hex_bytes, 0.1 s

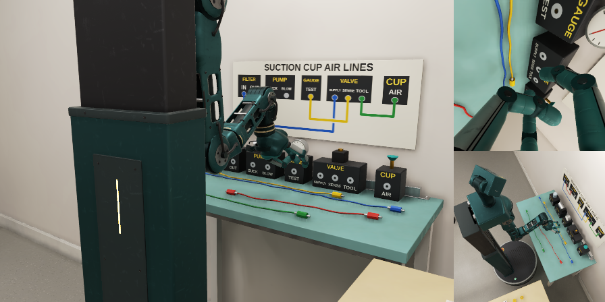R 209 288 1190, 69 64 33, 61 -76 22, 36, tips 0 30 106, 21 12 152, -21 12 152. Base. Camera 376, 0 20 98, 100 0 0

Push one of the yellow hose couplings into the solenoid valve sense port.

7A58508747F37168EEC3C800800800800800800800800800800800800
